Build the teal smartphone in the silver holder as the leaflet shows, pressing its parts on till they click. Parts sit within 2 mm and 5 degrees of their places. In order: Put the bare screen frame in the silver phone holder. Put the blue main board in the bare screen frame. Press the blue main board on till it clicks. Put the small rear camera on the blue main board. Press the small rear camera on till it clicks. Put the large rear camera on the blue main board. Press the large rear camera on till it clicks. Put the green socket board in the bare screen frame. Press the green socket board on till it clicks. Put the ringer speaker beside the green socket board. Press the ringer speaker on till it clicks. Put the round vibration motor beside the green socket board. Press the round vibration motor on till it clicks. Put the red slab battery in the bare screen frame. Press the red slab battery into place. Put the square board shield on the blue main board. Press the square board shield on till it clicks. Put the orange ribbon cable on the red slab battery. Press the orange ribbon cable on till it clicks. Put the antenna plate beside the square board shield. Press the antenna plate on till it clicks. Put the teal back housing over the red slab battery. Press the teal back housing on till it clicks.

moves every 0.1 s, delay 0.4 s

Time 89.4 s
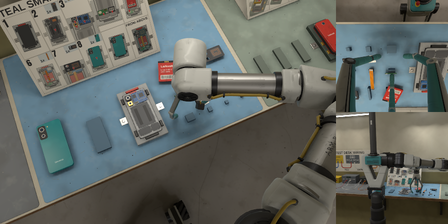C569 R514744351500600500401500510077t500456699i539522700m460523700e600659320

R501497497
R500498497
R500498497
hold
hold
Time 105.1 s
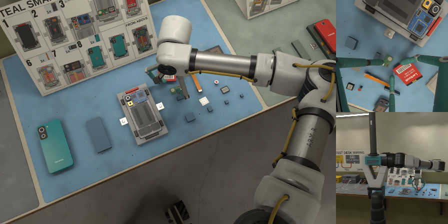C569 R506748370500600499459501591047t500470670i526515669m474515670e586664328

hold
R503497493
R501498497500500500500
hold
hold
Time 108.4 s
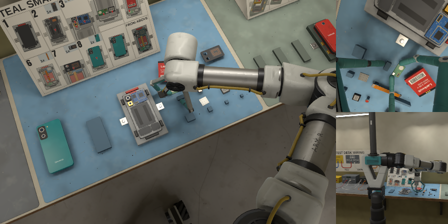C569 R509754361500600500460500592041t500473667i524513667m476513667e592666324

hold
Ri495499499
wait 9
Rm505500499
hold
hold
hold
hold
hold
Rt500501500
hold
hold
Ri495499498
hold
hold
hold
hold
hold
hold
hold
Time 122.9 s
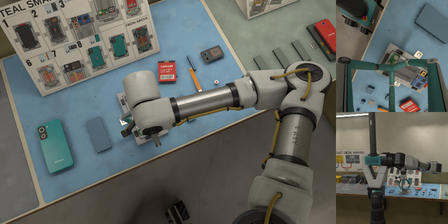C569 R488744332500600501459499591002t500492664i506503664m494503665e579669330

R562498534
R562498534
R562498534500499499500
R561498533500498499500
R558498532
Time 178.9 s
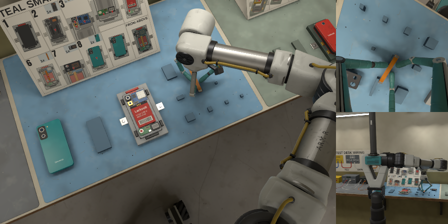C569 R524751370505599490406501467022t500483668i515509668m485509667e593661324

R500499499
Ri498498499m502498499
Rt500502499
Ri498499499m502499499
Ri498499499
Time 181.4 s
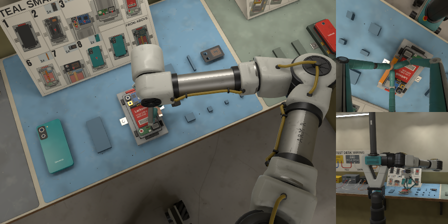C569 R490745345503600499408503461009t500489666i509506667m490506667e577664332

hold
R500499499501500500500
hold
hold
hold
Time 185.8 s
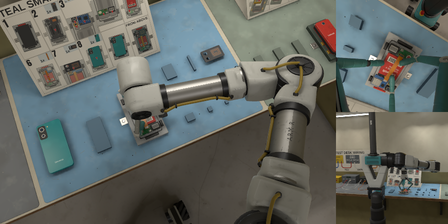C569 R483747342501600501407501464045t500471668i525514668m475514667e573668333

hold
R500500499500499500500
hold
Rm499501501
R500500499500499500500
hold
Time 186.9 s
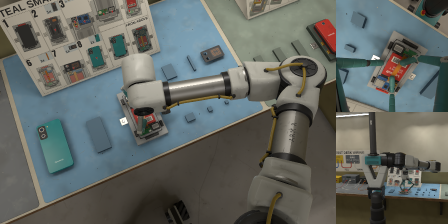C569 R484748344500600500407500463046t500470668i525515667m475515667e574668333

R499500499500499500500
R500500499500498500500
R500500499
hold
Ri501500501
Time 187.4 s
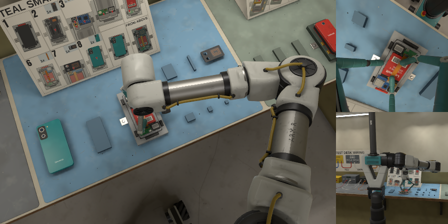C569 R484748344501600500408500461046t500470668i525515667m475514667e574668333

R500500499501499500500
Rm498501502
hold
R499498499
R499496499
R499493499m499500501
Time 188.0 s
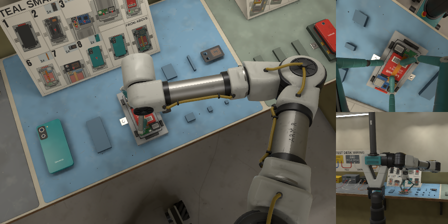C569 R484748344500600500409500459046t500470668i525515667m475515667e574668333

R499491498e500492502
Rm501500499e501493501
R500495498i500500499
hold
hold
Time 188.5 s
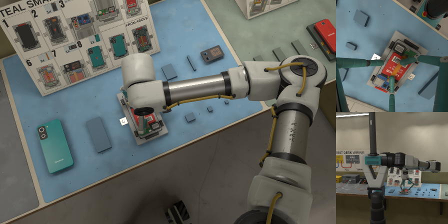C569 R484748344500600500409500459047t500470668i526515668m473515669e574667333

Rm500499499
hold
hold
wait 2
R499499499
hold
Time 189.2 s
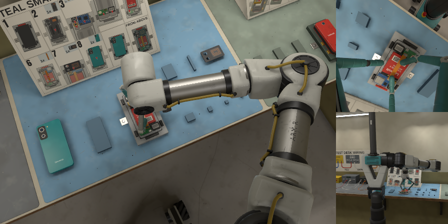C569 R484746344500600501409500459046t500470668i526515667m474514667e574666333

hold
Rt500505500i496498500m504498500
hold
Rt500505500i496498500m504498500
Rt500505500i496498500m504498500
Rt500505500i496498500m504498500
Rt500505500i496498500m504498500
Rt500505500i496498500m504498500
Rt500505500i496497500m504498500
Rt500505500i496497500m504498500
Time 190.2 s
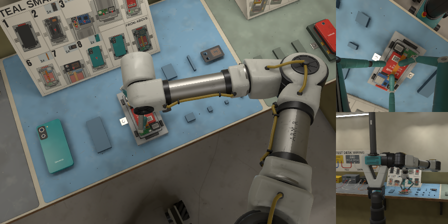C569 R484746344500600501409500459035t500477668i521512667m479512667e574666333

Rt500505500i496497500m504498500
Rt500505500i496498500m504498500
Rt500505500i496498500m504498500
Rt500505500i496498500m504498500
Rt500505500i496498500m504498500
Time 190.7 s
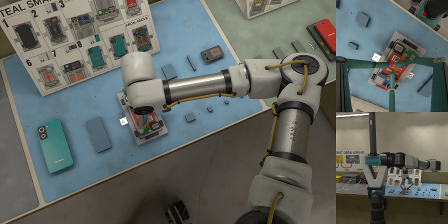C569 R484746344500600501409500459019t500485668i515508667m485509667e574666333

Rt500505500i496498500m504498500
Rt500504500i496498500m504497500
R499499499i496498501m504497501
R498499498i496497500m504497500
R497499498t500503499i498499499m501499499
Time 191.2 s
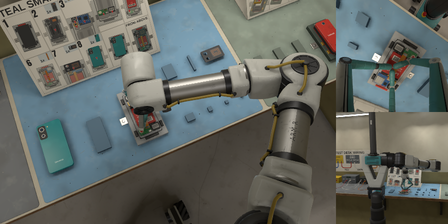C569 R484746344500600501409500459005t500494668i509505667m491505667e574666333

R497499498t500505497i497498497m503498497
R496500498
R496500497
R495500497
R495500497499500500500
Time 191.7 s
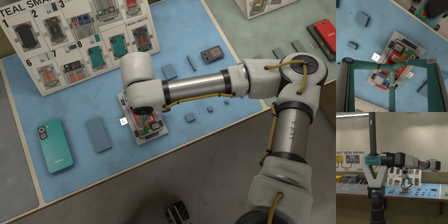C569 R483746344500600501409500459000t500496669i506504669m494504668e574666333

R495500497
R495500497
R496500497
R496500497t500503498
hold
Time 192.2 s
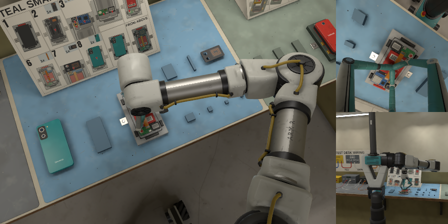C569 R482746343500600500409500459000t500497668i506504668m494504668e573666334

Rm503498498
R499500499i497498498
R499503499
R499505499
R500507499
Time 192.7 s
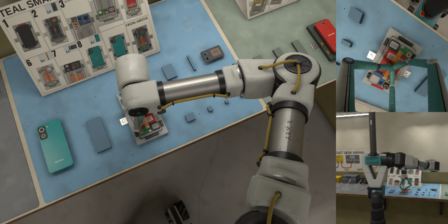C569 R480747342500600500409500459000t500496668i506504668m494504668e571667334

R500508499
R500510498t500502498
R499511498t500506496i492495495m508495495
R499513498t500516489i480488486m520488486
R499513499t500525481i470482475m529483475
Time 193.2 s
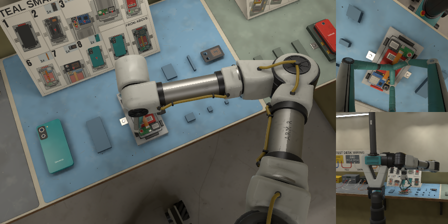C569 R480748342500600500409500459000t500497667i506504668m494504667e571668334

Rt500526480i470482475m530482475
Rt500525482m530482477
Ri470482478
hold
hold
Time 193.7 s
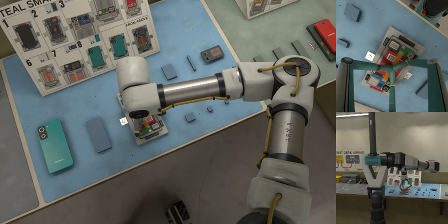C569 R480750342499600500409500459000t500499663i505504663m496504663e571668334

R500504498
R501496499t500524483i471482478m529482478
R505482503500503499500t500513490i481488487m519488487
R512470510501507499500t500491500i503500499m497500499
R524469522501513500500t500476503i519510503m481510503
R535479531500518500500t500494504i504502503m496502503
R543490539500522500500t500496503i505503503m495503503
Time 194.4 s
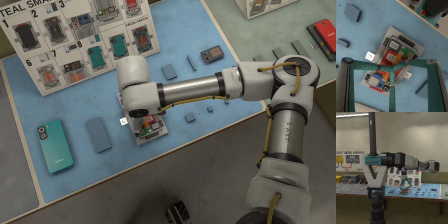C569 R480749342500600499409500459000t500499664i505504664m496504664e571668334

R545494542500524500500t500498501i502501501m498502501
R546496543500525499500t500487500i510506500m490506500e528489488
R546496543501525499500t500484504i514508504m486508504
R546496544501525499500
R546497543501525500500
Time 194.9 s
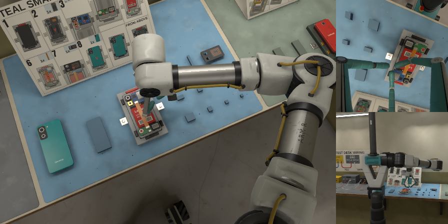C569 R492741354500600500402500480016t500486667i513507667m487507667e579663332

R546497543501525500500
R546497543501525500500
R546497543500525500500
R546496543500524500500e506493497
R544496541501523500500e504494498
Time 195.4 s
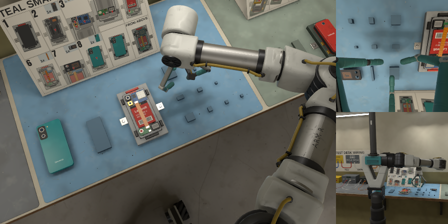C569 R511740373500600500401500515050t500468671i527516671m473516671e589660327

R540496537501521500500
R530499527501516500500
R519502518501511499500
R510502509501506499500
hold
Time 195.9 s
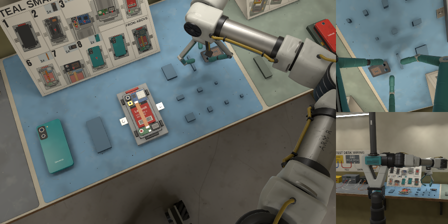C569 R529739391500600500412500548050t500468671i527516671m473516671e593658325

R501499500
hold
hold
hold
hold
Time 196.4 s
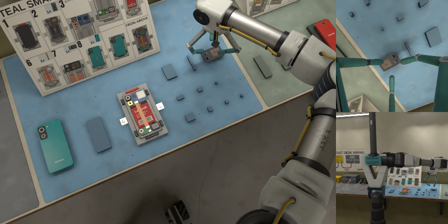C569 R536740398500600500419500559050t500468671i527516671m473516671e593657325

hold
R499503498
R499509498
R498517497
R498522497
R498520497
R499514498
R500508498500500500500
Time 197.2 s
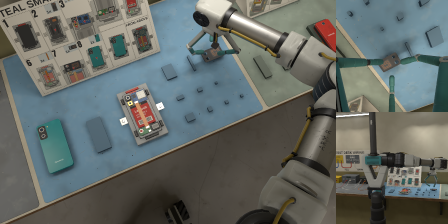C569 R536742398500600500419500559050t500468671i527516671m473516671e593658325

hold
hold
hold
R499498499
hold
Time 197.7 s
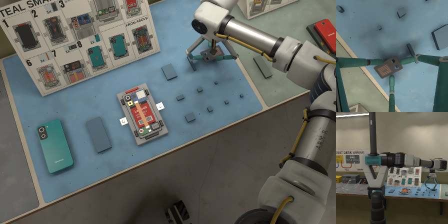C569 R535749397500600500419500559050t500468671i527516671m473516671e592661325

hold
hold
R499497499
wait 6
R500500498
R500502498500500501500
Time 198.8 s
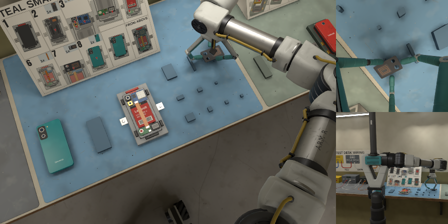C569 R535749397500600500419500559050t500468671i527516671m473516671e592661325

hold
R500501498
R500501499
R500502499
R500502499
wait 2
Ri498499496m500500499
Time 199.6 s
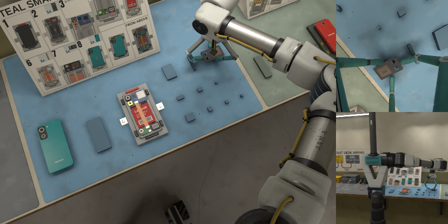C569 R535750397499600500419499559050t500468671i527516671m473516671e592661325

Ri496498496
Ri496498497
Rt500502499i500500501m502499499
Rt500504498i498499500m505497498
Rm505497499
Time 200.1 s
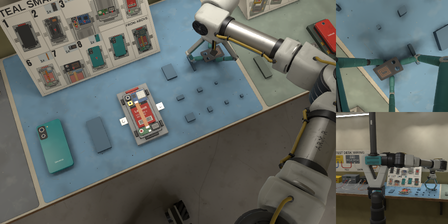C569 R535751397499600500419499559050t500468671i526515669m472516671e592661325

Rt500504496i496498497m505497496
hold
Rm503497497
Rt500504499i496498499m504497499
Rt500504499
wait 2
